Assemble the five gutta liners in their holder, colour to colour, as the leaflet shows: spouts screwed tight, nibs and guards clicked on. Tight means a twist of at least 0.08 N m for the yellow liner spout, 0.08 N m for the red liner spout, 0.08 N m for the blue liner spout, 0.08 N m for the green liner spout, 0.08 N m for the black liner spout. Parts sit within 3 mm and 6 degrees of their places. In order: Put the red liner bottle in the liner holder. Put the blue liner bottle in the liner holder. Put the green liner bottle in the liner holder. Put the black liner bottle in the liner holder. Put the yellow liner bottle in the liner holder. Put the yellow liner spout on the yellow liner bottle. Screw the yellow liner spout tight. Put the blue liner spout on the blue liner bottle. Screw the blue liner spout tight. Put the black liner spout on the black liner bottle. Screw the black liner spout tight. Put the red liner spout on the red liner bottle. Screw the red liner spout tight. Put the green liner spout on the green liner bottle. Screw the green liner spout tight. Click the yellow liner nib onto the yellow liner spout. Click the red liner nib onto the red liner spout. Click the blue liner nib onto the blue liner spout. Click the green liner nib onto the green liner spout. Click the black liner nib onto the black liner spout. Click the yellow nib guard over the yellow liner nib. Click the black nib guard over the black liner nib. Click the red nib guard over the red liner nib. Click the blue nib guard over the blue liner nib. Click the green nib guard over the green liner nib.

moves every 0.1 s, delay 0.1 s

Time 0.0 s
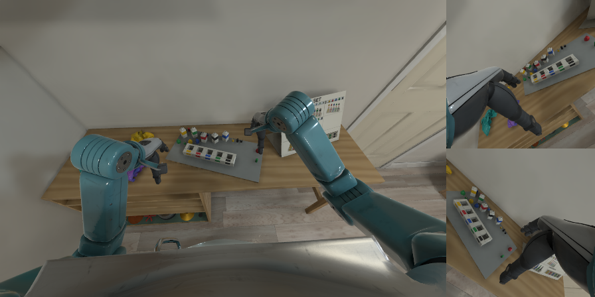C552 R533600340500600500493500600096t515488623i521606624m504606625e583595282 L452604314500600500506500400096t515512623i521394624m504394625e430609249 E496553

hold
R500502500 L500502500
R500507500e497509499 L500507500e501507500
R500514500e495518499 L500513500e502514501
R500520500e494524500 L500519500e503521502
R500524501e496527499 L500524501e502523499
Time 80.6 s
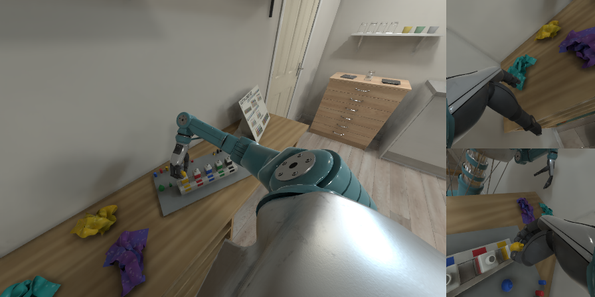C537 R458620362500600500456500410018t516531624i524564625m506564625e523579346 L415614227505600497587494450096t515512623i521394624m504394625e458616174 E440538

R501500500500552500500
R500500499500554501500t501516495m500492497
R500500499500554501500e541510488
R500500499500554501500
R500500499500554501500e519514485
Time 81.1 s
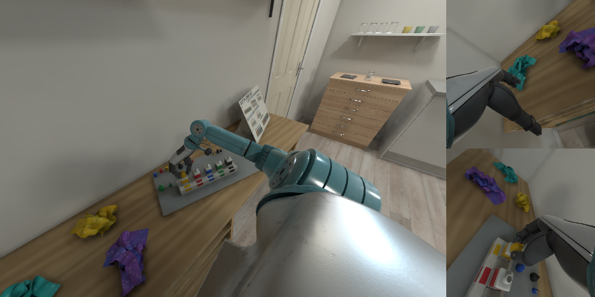C537 R458621362501600500403501475018t515530624i523563625m506564625e544585342 L415613227505600497587494450096t515512623i521394624m504394625e458616174 E440538

R500500499500554500500
R500500499500554500500
R499500500501554500500e477528480
R499500500501554500500
R499500499500555500500
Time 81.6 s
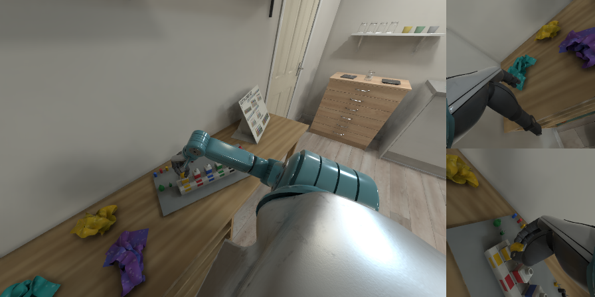C537 R458621361500600500424500565018t515530624i523563625m506564625e545595334 L415613227505600497587494450096t515512623i521394624m504394625e458616174 E440538

R499500499500555500500
R499500499500552499500
R498500499500540499500
R499500499500526499500e462511473
R500500499500513498500e473511473
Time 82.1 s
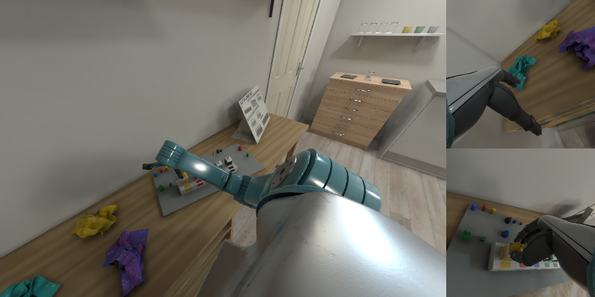C537 R458620361499600500504500600018t515530624i523563625m506564625e523603325 L415613227505600497587494450096t515512623i521394624m504394625e458616174 E440538

R500501498500505498500
hold
hold
hold
R500500499500499500500t500508498i500496499m500496499
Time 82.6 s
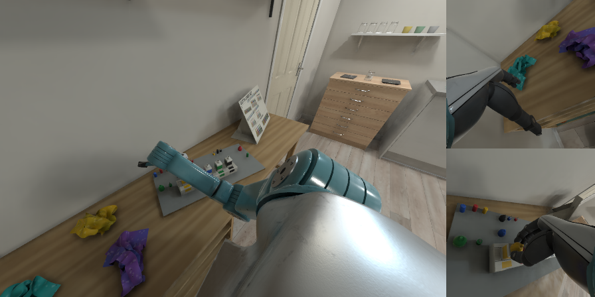C537 R458621361500600500516500599018t515530624i523563625m506563625e516606318 L415614227505600497587494450096t515512623i521394624m504394625e458616174 E440538

R500500500500498500500t501500500i500499500m500499500
R501500500499495500500t500499500i500501500m500501500
R500500500499490500500t500499500i500502500m500502500
R500500500500473500500t500499500i500503500m500503500
R501500500500456500500t500498500i500503500m500503500
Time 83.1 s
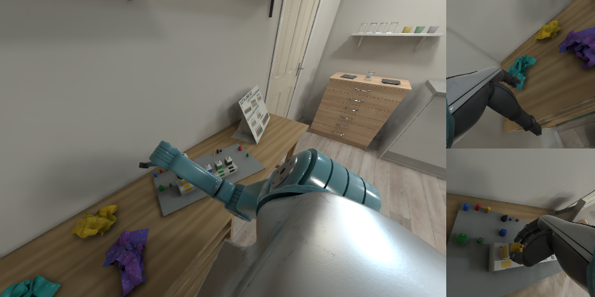C537 R458621361500600499508500600021t515528624i524565625m506565625e518606318 L415614227505600497587494450096t515512623i521394624m504394625e458616174 E440538

R502500500500446500500t500497500i500503500m500503500
R501500500500443500500
R500500500500443501500t500498500m500502500
R500499501499443501500t500498500i500501500
R501499501499443501500
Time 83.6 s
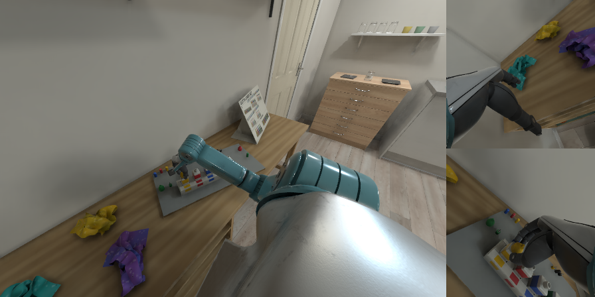C537 R458621361501600501426501568028t515525624i524568625m506569625e540602327 L415614227505600497587494450096t515512623i521394624m504394625e458616174 E440538

R501499501499443501500i500501500
R500499502499444501500e494476524
R499499502499444501500
R499499501499443501500
R500499501500443500500
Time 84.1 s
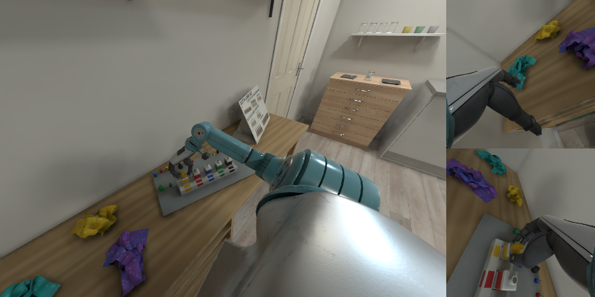C537 R458621362501600500404501473030t515524624i524569625m506569625e542589340 L415614227505600497587494450096t515512623i521394624m504394625e458616174 E440538

R500499501500443500500
R499499501500447500500t500502500i500498500m500498500
R499499500500466500500t500504500i500496500m500495500
hold
R501501500t500504500i500496500m500495500e501497502
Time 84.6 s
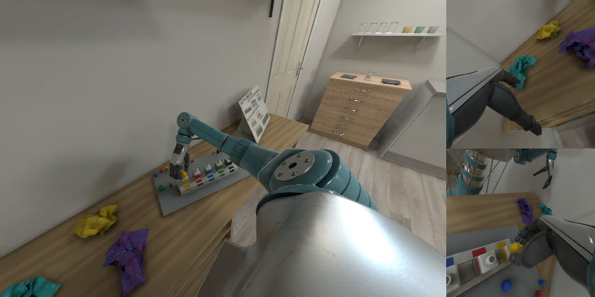C537 R458620362499600500461500408027t515526624i524568625m506568625e521580345 L415614227505600497587494450096t515512623i521394624m504394625e458616174 E440538

R500501500501502500500t500503500i500496500e505497503
R500500500500505500500t500499500i500499500m501500500
R500500500500510500500t500506499i500498500m500497499
R500501500500526500500t501513496i499496498m500494497
R500501500500543500500t502519494i499492497m499491496
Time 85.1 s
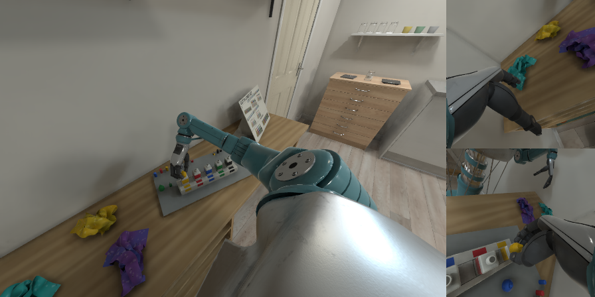C537 R458620362500600500456500410021t515528624i524564625m507564625e523579346 L415614227505600497587494450096t515512623i521394624m504394625e458616174 E440538

R501501500500552500500
R501500500500553501500t502517495i499492498m500491497
R501500499500553501500m500491497
R500500499500554501500e532508488
R500500499500554500500i498492498
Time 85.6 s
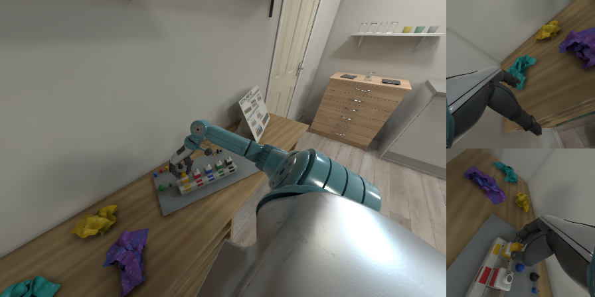C537 R459621362501600500403501475017t515531624i524563625m506563625e545584343 L415614227505600497587494450096t515512623i521394624m504394625e458616174 E440538

R500501499500554500500e504520483
R500501499500554500500
R499501500501554500500
R499501500501554500500
R499501500500555500500
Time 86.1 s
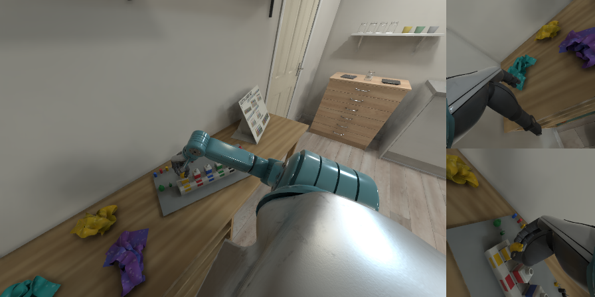C537 R458621361500600500424501565017t514531624i523563625m506563625e545594335 L415614227505600497587494450096t515512623i521394624m504394625e458616174 E440538

R499501499500555499500t504516495
R499500499500552499500
R499500499501541499500t508515496i499494498e456509483
R500500499500527499500e461513471
R501500498500514498500t513515496e473512473
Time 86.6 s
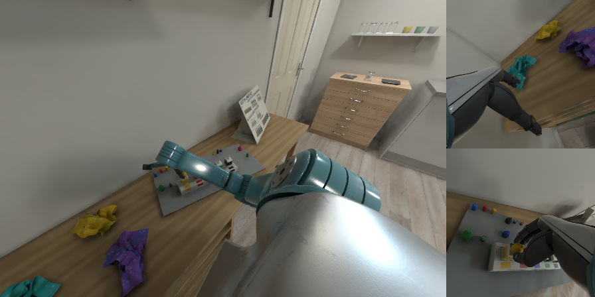C537 R458621362499600500503500600017t508531623i524561625m507565625e523603325 L415614227505600497587494450096t515512623i521394624m504394625e458616174 E440538

Rt513514496
Rt513513497m499492497
Rt513512497i498494498
hold
Rt506506499i499497499m500496499
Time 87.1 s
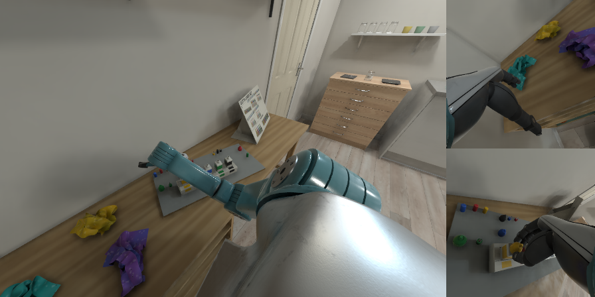C537 R458621361500600500515500599017t511531624i524563625m506563625e517606318 L415614227505600497587494450096t515512623i521394624m504394625e458616174 E440538

R500501500499501500500t496501500i500499500m501500500
R500502500t495500499i500501500m501501500
Rt497499499i500502500m500501499
Rt499498499i500503500m500502499
Rt499497500i500503500m500502500
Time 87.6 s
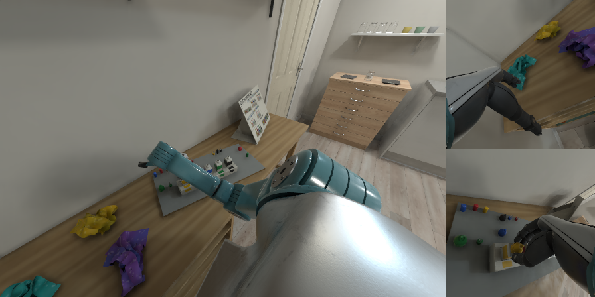C537 R458621361500600500515500599021t511529623i524565625m506565625e516606318 L415614227505600497587494450096t515512623i521394624m504394625e458616174 E440538

Rt501495500i500504500m500505500
R500498500t503496501
R500491500t504497501e492501494
R499483501500498500500e484503486
R498479503500489500500i500501500e490501493
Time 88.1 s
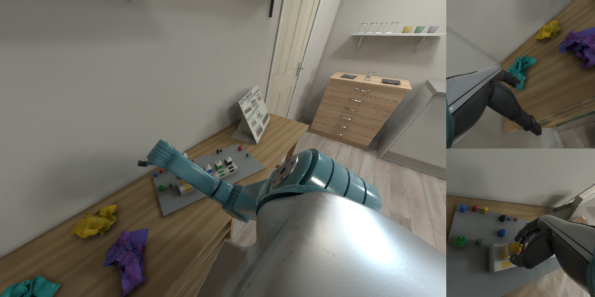C537 R458619361500600499515501599031t513524624i524569625m506570625e515606317 L415614227505600497587494450096t515512623i521394624m504394625e458616174 E440538

R497478507501479500500t501499500i500502500m500501500
R496481512501471500500
R494485516500468500500t501499500
R493491519500466500500
R492497521500466500500
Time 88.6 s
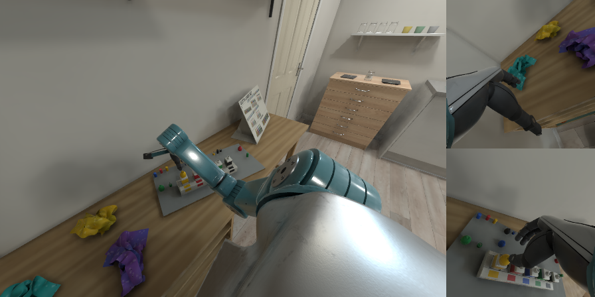C537 R456610367501600500472500596033t515523624i524571625m506571625e516604320 L415614227505600497587494450096t515512623i521394624m504394625e458616174 E440538

R492504521500466500500
R492509519500466501500
R494515516500466501500
R495519513499467501500
R497522509499467500500
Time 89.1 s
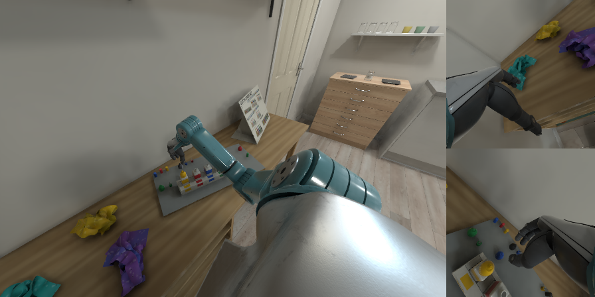C537 R452613376501600501421500562033t515523624i524571625m506571625e524600329 L415614227505600497587494450096t515512623i521394624m504394625e458616174 E440538

R498523506500467500500
R499525503500472501500
R500525501500479501500
R500524500500488500500
R500519500
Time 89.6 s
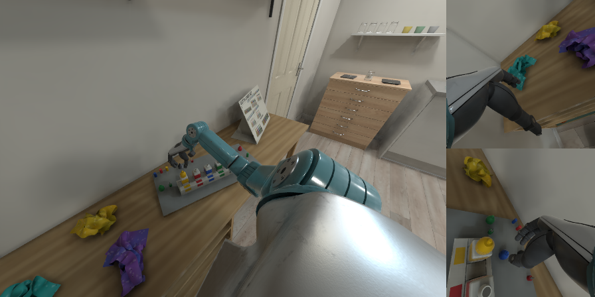C537 R451626378500600500402500518033t515523624i524571625m506571625e528596333 L415614227505600497587494450096t515512623i521394624m504394625e458616174 E440538

R500511500
R500505500
hold
hold
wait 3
R501507499
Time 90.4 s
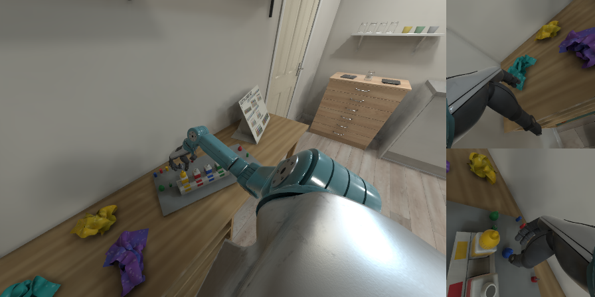C537 R451630379500600500401500517033t515523624i524571625m506571625e528597333 L415614227505600497587494450096t515512623i521394624m504394625e458616174 E440538

R501515499
R501520500
R500520500t500503500i500498500m500498500
R500516500t500505500i500496500m500496500
R500511500
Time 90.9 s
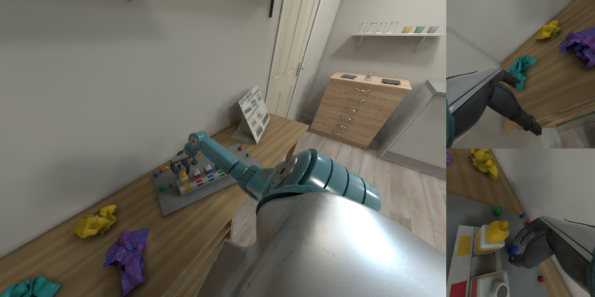C537 R451637378501600500401501517033t515523624i524571625m506571625e528599331 L415614227505600497587494450096t515512623i521394624m504394625e458616174 E440538

R500506500t500504500i500496500m500496500
R500503500t500504500i500496500m500496500
R500501500m500496500
Ri499500500m500499500
Rt500507498i499498499m500497499
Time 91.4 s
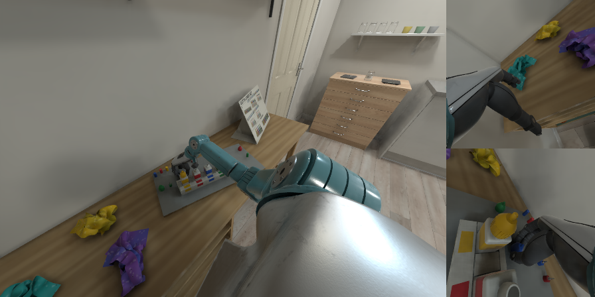C537 R451640378500600500401500517021t515529624i524565625m506565625e528599330 L415614227505600497587494450096t515512623i521394624m504394625e458616174 E440538

Rt501512496i499496499m500495498
Rt501512496
R500496500t501512497i499494499m500493498
R500488500t500510498
R500478500500498500500
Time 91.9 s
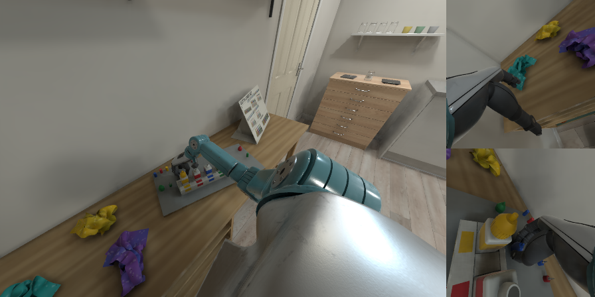C537 R451640378501600500401501517018t516532623i524565625m506565625e528599330 L415614227505600497587494450096t515512623i521394624m504394625e458616174 E440538

R501470500500495500500
R505466500500490500500
R510468500500485500500t500510497i500496499m500495498
R516472500500482500500
R522478499499481500500
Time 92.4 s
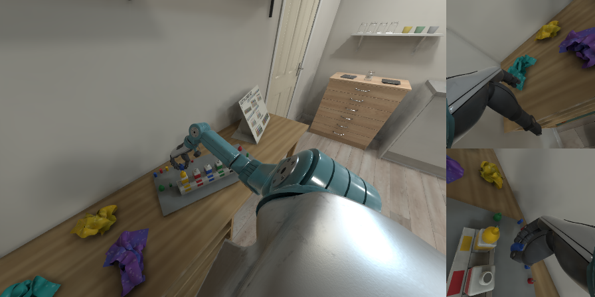C537 R453625378500600501400500503018t515531624i524564625m506564625e530594336 L415614227505600497587494450096t515512623i521394624m504394625e458616174 E440538

R526484498499480500500t501511497e511491508
R530489498499480500500t501512496i499495498m499494497
R532492498500480500500
R532493498500480499500
R532495498499481499500t501514496i499494499m500493498
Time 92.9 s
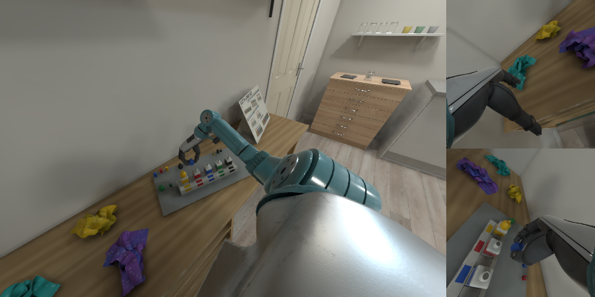C537 R467617377499600501405500468018t515531624i524564625m506565625e536589340 L415614227505600497587494450096t515512623i521394624m504394625e458616174 E440538

R532496498499481499500t501515495i499493498m500492497
R528499499500483500500t501516495
R521503499500488500500i498492498m500491497e514491504
R513505499499493500500t501513496i498493498m500492497e512492504
R507504500499497499500t500510497i499495499m500494498
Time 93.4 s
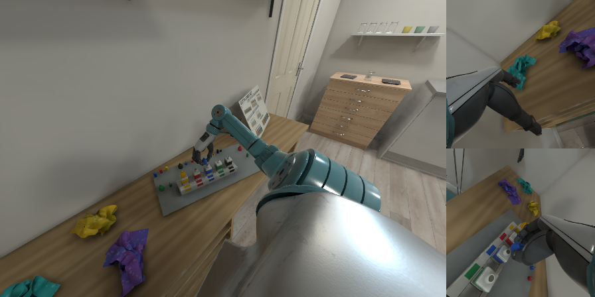C537 R482616377499600501419500441017t516532624i524563625m506565625e544585343 L415614227505600497587494450096t515512623i521394624m504394625e458616174 E440538

hold
hold
hold
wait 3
R501503500
R502507500
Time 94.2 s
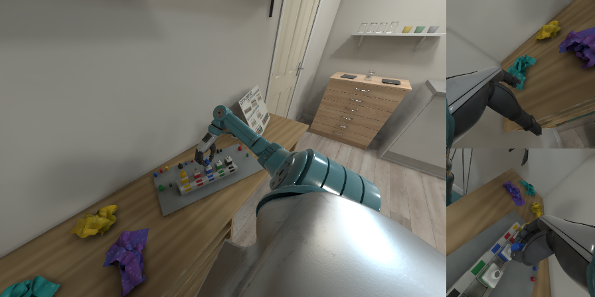C537 R483617377500600500421500439018t515531624i524564625m506565625e545583343 L415613227505600497587494450096t515512623i521394624m504394625e458616174 E440538

R501508500
R500508500
R500505499501501500500
R500502499501507500500
R500502500500526500500t501513497i499494498m500493498
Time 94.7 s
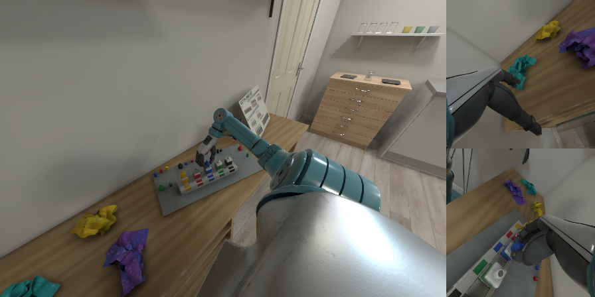C537 R484620377500600500420500440018t515531624i524563625m506564625e546585342 L415613227505600497587494450096t515512623i521394624m504394625e458616174 E440538

R500502500500545500500t501515496i499493498m500492497
R501502499500555500500t502517495i499492498m500491497e527525468
R501502499500558500500m500492497
R500502499500559500500t502516495i498493498e509527467
R500502499500558500500t502514496i498494498m500493497
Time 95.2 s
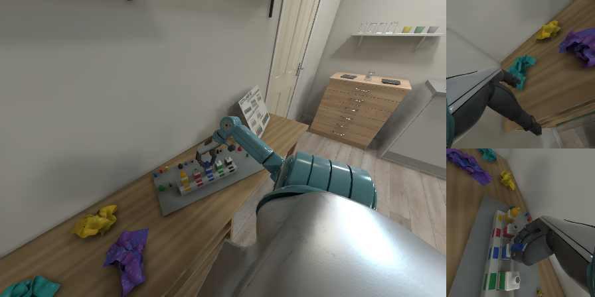C537 R484620376501600500400501509017t515531624i524563625m506564625e556594331 L415614228505600497587494450096t515512623i521394624m504394625e458616174 E440538

R500502499500558501500
R499502500500558500500t502513496i499495498m500493498e473524478
R499502500500559500500i499494498
R499502500500559500500t501514496
R499502499500559500500
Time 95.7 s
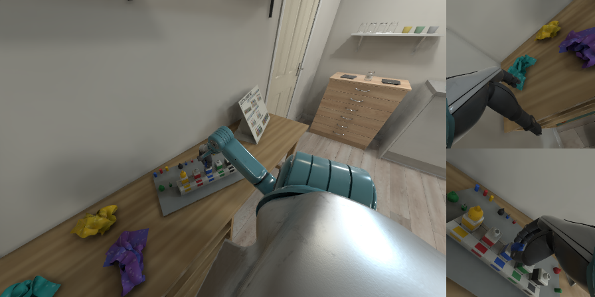C537 R483620376500600499457501590018t515531624i524563625m507564625e547606319 L415614228505600497587494450096t515512623i521394624m504394625e458616174 E440538

R499501499500556499500t501515495i499493498m499492497
R499501499500543499500
R499501499501528499500
R500501499500514499500
hold
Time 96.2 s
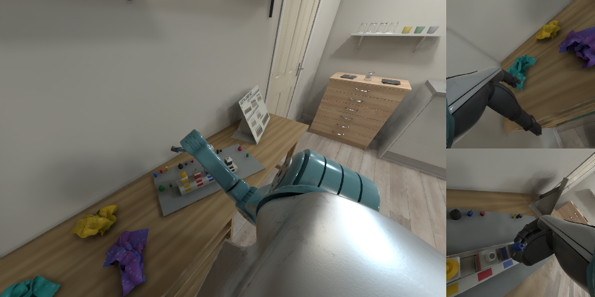C537 R483620376500600500537500593017t515531624i524563625m506564625e526608317 L415614227505600497587494450096t515512623i521394624m504394625e458616174 E440538

R500501500500501500500
hold
hold
R500501499500499500500t501508498i499496499m500496499
R500500499499498500500t500499500i500499500m500499500
R500500500499496500500i500501500m500501500
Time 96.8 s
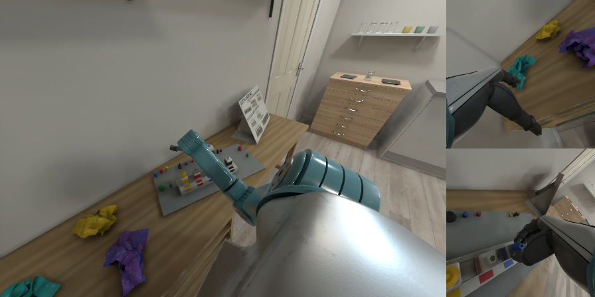C537 R483620376500600500541500591017t515531624i524563625m506564625e525608317 L415614227505600497587494450096t515512623i521394624m504394625e458616174 E440538

R500500500500491500500t500499500i500502500m500502500
R501500500500473500500t500499500i500503500m500503500
R501500500500455500500t500498500i500503500m500503500e545500503
R501500501500445500500t500496500i500504500m500503500
R501499500500443501500t500497500i500502500
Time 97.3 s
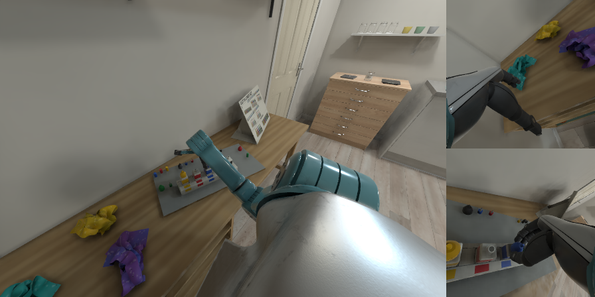C537 R483620376501600499505500600023t515528624i524567625m506567625e535609317 L415614227505600497587494450096t515512623i521394624m504394625e458616174 E440538

R501498500500443501500
R501498501500443501500t500498500
R501499501500443501500i500501500
R500499501499444501500e518475524
R500499502499444501500
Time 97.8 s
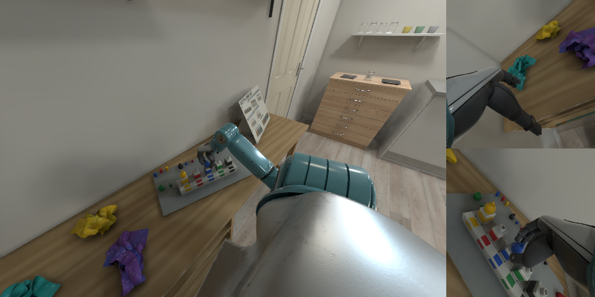C537 R484620376502600500418501557029t515525624i524569625m506569625e556600324 L415613227505600497587494450096t515512623i521394624m504394625e458616174 E440538

R500498502500443501500e493474530
R500498502500443501500
R500499501500443501500
R500499502500444500500
R500499502500448500500t500502500i500498500m500497500
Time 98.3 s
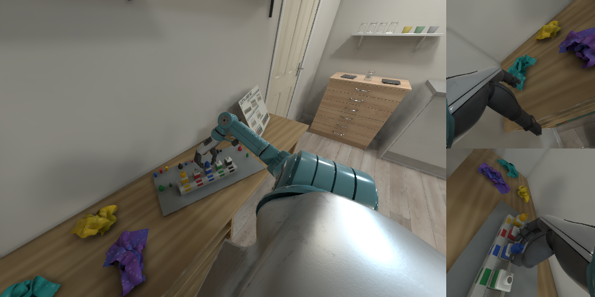C537 R483620376500600501408501460030t515524624i524570625m506569625e552586340 L415614227505600497587494450096t515512623i521394624m504394625e458616174 E440538

R500498501500467500500t500508500i500493500m500492500
R500499500500487500500t500511500i500489500m500489500
Rt500503500i500499500m500499500e501496502
R500501500500502500500t501507498i499499499m500498498
R500501500500505500500t501515495i498497498m500495496
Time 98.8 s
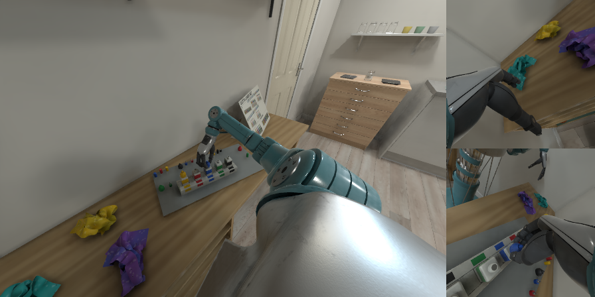C537 R483619377500600500439500421020t515528625i524563626m506564626e541579346 L415614227505600497587494450096t515512623i521394624m504394625e458616174 E440538

R500500500500510500500t502517494i499494498m500492496
R500500500500526500500t501516495i499492498m500491497
R500501500500543500500
R501501499500551500500
R501500499500553500500m500490497
